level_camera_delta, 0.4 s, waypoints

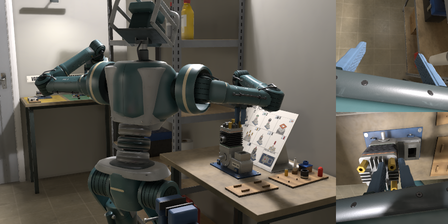R 337 379 1772, 0 100 0, 56 0 -83, 24. L -377 190 2025, -17 74 65, 97 0 25, 95. Base. Camera 612, 0 18 98, 100 1 0

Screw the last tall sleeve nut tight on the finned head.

R535486479500468500500 B500500500
